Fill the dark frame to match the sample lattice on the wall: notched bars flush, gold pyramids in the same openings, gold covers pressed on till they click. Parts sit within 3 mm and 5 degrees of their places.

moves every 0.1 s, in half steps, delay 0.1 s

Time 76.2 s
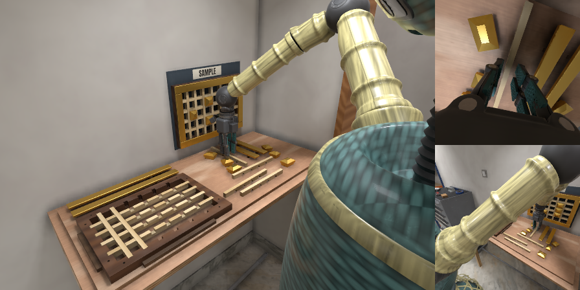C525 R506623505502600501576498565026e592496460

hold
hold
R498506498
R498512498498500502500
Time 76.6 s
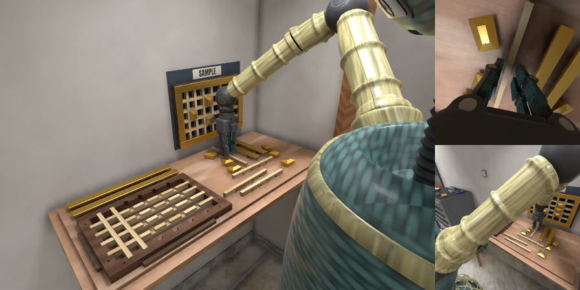C525 R506623505502600501576498565026e592496460

R500514498
R502510500500500500500
hold
hold
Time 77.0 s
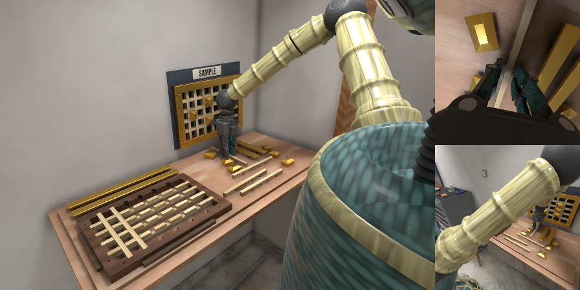C525 R506626505501600500576499565026e591497461

hold
hold
R500500500500500500474
Re506504504
hold
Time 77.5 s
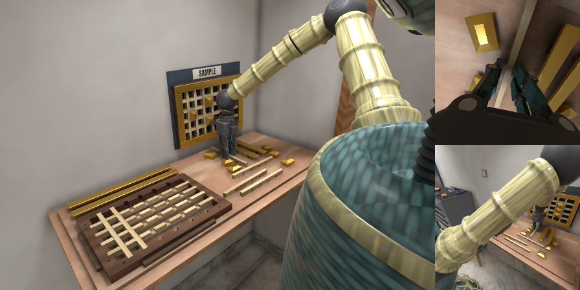C525 R506626505501600500576499565022e591497461

hold
R500496498
R500486498
R500474498
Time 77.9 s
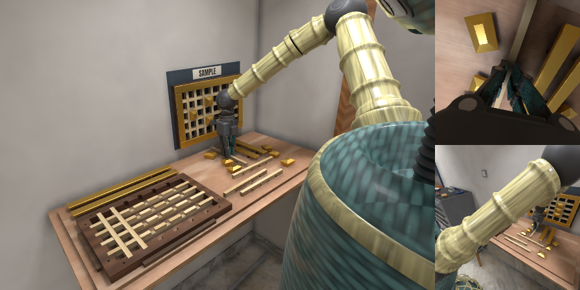C525 R506626505501600500576499565011e592497461

R498460496
R494450490
R479452466e502476480
R461464437e484474476
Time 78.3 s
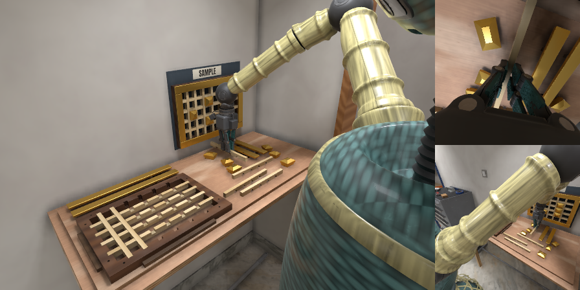C525 R505618505501600500576499565011e594494458

R445478415e460468473
R436492399500498500500e446468473
R434498395e440470473
R432500395e438474471
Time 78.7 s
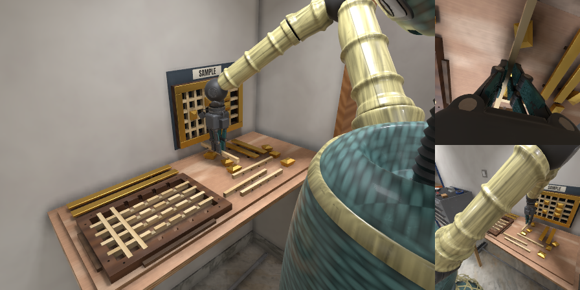C525 R492613484502600501576498565011e583485450

R432500395e434476469
R434500395e432476467
R434498395e431478465
R432500393e427482461
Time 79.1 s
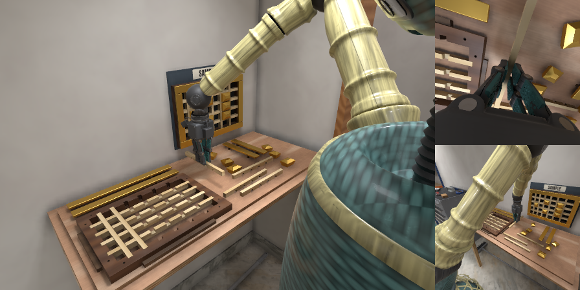C525 R477613461501600501576498565011e567479442

R432500395498498500500e427486459
R432500395e429486457
R432500395e427488455
R432500395e429490453
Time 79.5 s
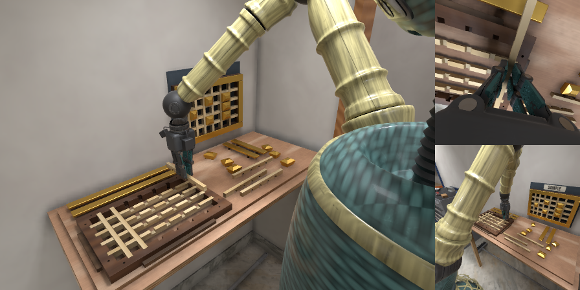C525 R462613438502600501575498566011e550476432

R432498395e429492451
R432498395e431496449
R436500399500498502500e433498449
R443502411e441502453
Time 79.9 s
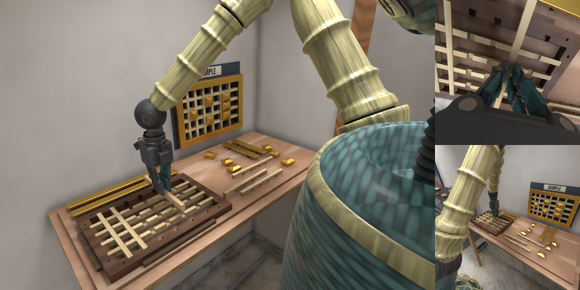C525 R448614415502600501575498566011e534474420

R455510433e451506465
R469520452e460512477
R482522474e472510490
R492518488
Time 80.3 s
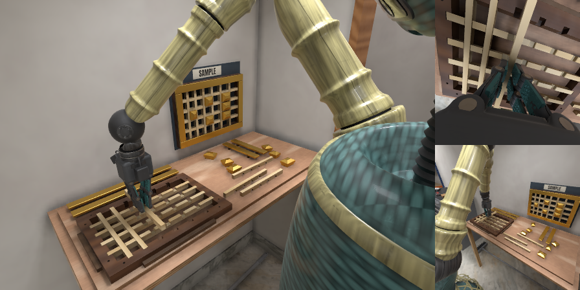C525 R439616402501600501575498567011e526475414

R498510498
R500506500
R500504500
hold
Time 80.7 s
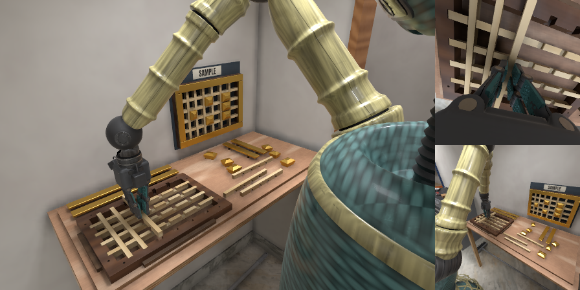C525 R438619401501600501575499567011e523477414

hold
R500498502
hold
hold
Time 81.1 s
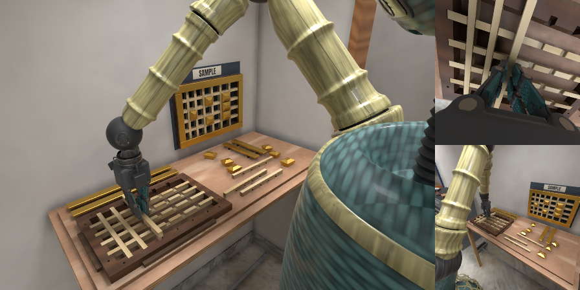C525 R438619401501600501575499567011e523477414

R500504500
R500508500498502500500
R500510500
R500510500
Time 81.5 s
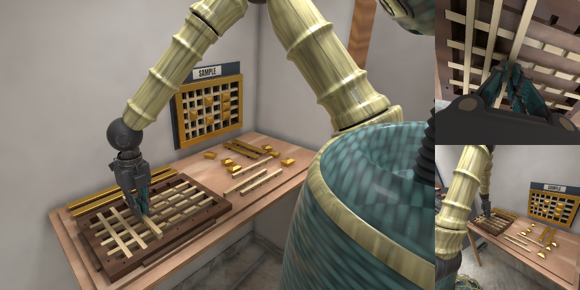C525 R438620401501600500575499566011e522477414

R500512500
R500514498
R500518500
R502520500
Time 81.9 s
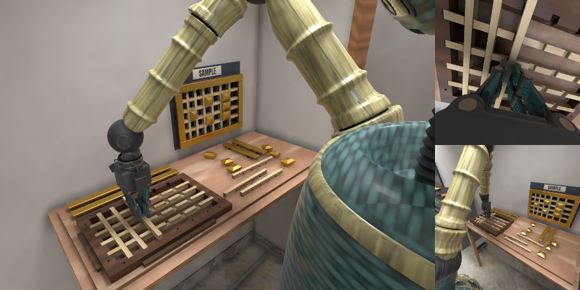C525 R438622401500600501575500566012e521478414

R500510500
hold
hold
hold
R502502500500500500510
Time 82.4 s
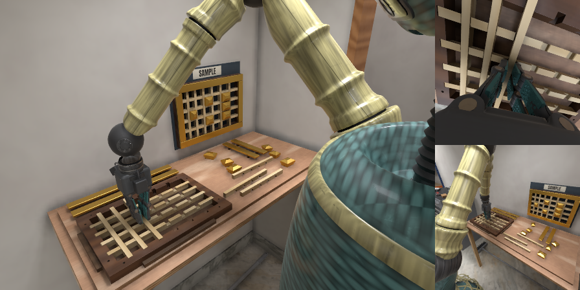C525 R438624401501600500575500566011e520479414

hold
hold
R500502500
hold
hold
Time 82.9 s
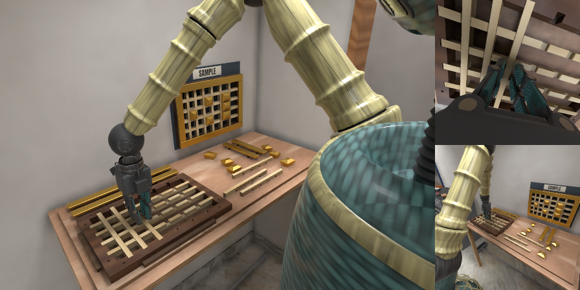C525 R438624401501600500575500566021e520479414

R502492500500502500500
R506478504500504500500
R524468516500514500500
R548466527500528500505e552470499
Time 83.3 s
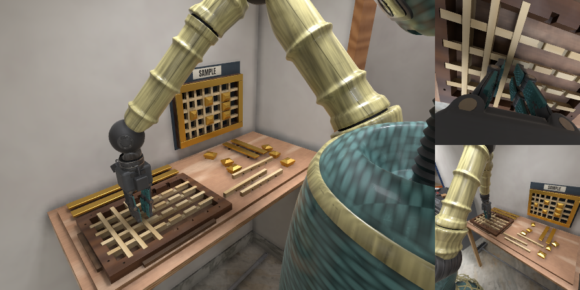C525 R441620403500600500578500562021e524476414

R575478543500542500500e562464497
R595492555500552500500e564462491
R601498561500558498500e564466487
R603500562500560498500e562468485
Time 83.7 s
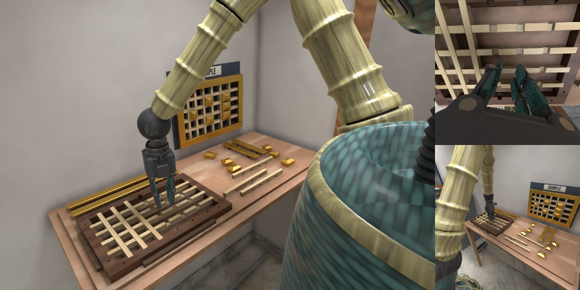C525 R460617414500600500596500529026e539468412

R605500562500558498500e560470483
R607498562500558498500e558472483
R605498562502560498500e554474483
R603498562502560498500
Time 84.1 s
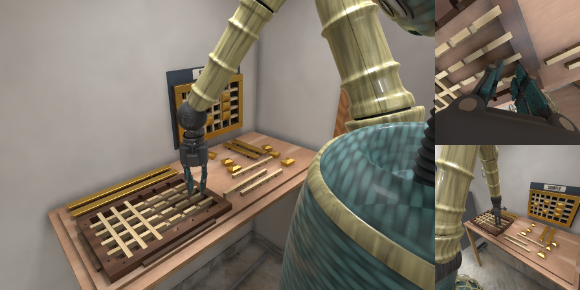C525 R481616426500600499599500490026e549463410

R603500562500558498500
R603500562500558498500
R601500561502556498500e538488485
R589502555502552498500e530492490
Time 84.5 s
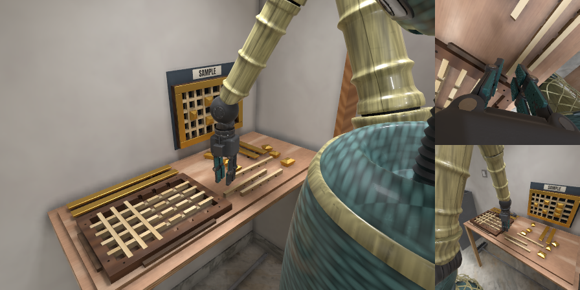C525 R504616439500600499585500448026e561459408

R567514541502538498500e506500500
R540526527502524498500e484506510
R518530514502512496500e474510512
R506522504e476510508
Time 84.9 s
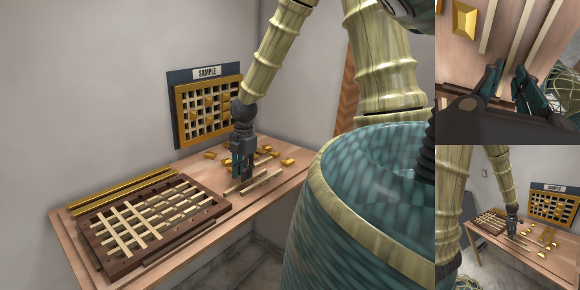C525 R517621447500600499569499427026e564459410

R502514500e484506504
R500506500500500500500e490502502
R500502500
hold
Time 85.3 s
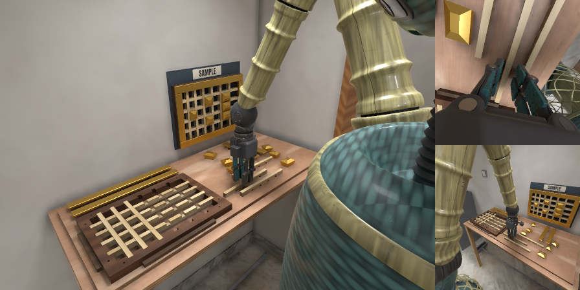C525 R517623448501600500568499427026e562460411

R498500498
hold
hold
R500506500
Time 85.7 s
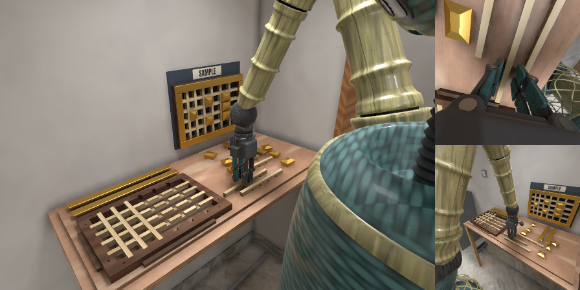C525 R517623447501600500569499427026e561460411

R500514500
R500514500
R500510500
R500504500
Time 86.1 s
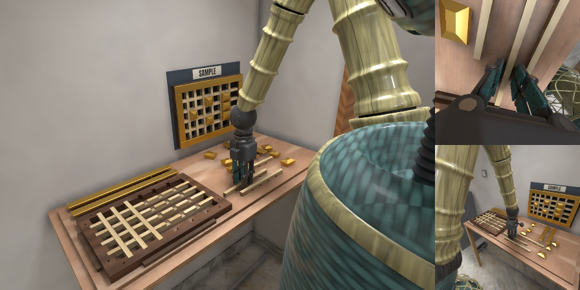C525 R517626448501600499569499427026e560461412

hold
R500500500
hold
R500500500502500500474
hold
